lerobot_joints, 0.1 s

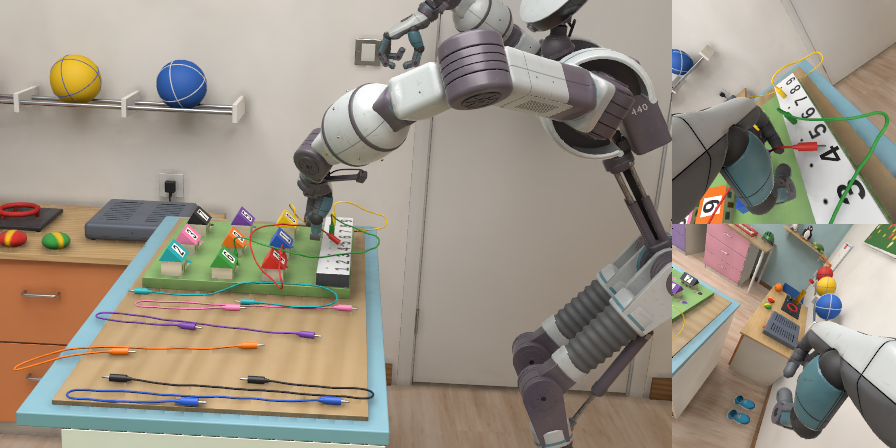R joints 151 95 -90 128 87 -85 34, 523 -457 401, -1 1 -100, 100 0 -1, 8, tips 24 38 133, 27 78 136, 8 54 93. L joints -36 126 43 107 133 -31 -65, 674 215 83, 9 0 -100, -13 99 -1, 7, tips 24 -38 134, 26 -78 135, 9 -54 92. Torso joints 402. Base. Camera 457 2134 688, 8 -96 -28, -99 -10 5
{"right_j1.pos": 151.1, "right_j2.pos": 94.7, "right_j3.pos": -89.7, "right_j4.pos": 127.9, "right_j5.pos": 87.4, "right_j6.pos": -85.5, "right_j7.pos": 33.5, "right_grip.pos": 7, "right_thumb_x.pos": 24.4, "right_thumb_y.pos": 38.0, "right_thumb_z.pos": 133.3, "right_index_x.pos": 26.5, "right_index_y.pos": 78.4, "right_index_z.pos": 135.6, "right_middle_x.pos": 8.5, "right_middle_y.pos": 54.2, "right_middle_z.pos": 92.8, "left_j1.pos": -35.9, "left_j2.pos": 126.3, "left_j3.pos": 42.6, "left_j4.pos": 107.2, "left_j5.pos": 132.7, "left_j6.pos": -31.3, "left_j7.pos": -65.2, "left_grip.pos": 6, "left_thumb_x.pos": 24.1, "left_thumb_y.pos": -38.4, "left_thumb_z.pos": 133.8, "left_index_x.pos": 26.1, "left_index_y.pos": -78.3, "left_index_z.pos": 135.2, "left_middle_x.pos": 8.9, "left_middle_y.pos": -53.8, "left_middle_z.pos": 92.3, "t1.pos": 401.6, "forward.pos": 0.0, "left.pos": 0.0, "turn_left.pos": 0.0}

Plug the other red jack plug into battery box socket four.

{"right_j1.pos": 151.0, "right_j2.pos": 94.6, "right_j3.pos": -89.7, "right_j4.pos": 127.9, "right_j5.pos": 87.3, "right_j6.pos": -85.4, "right_j7.pos": 33.6, "right_grip.pos": 7, "right_thumb_x.pos": 24.4, "right_thumb_y.pos": 38.7, "right_thumb_z.pos": 132.6, "right_index_x.pos": 26.6, "right_index_y.pos": 78.3, "right_index_z.pos": 135.6, "right_middle_x.pos": 8.4, "right_middle_y.pos": 54.3, "right_middle_z.pos": 92.1, "left_j1.pos": -36.5, "left_j2.pos": 127.0, "left_j3.pos": 44.5, "left_j4.pos": 104.3, "left_j5.pos": 138.3, "left_j6.pos": -38.7, "left_j7.pos": -63.4, "left_grip.pos": 6, "left_thumb_x.pos": 24.2, "left_thumb_y.pos": -38.4, "left_thumb_z.pos": 133.8, "left_index_x.pos": 25.9, "left_index_y.pos": -77.8, "left_index_z.pos": 135.3, "left_middle_x.pos": 8.9, "left_middle_y.pos": -53.9, "left_middle_z.pos": 92.5, "t1.pos": 401.6, "forward.pos": 0.0, "left.pos": -0.1, "turn_left.pos": 0.0}
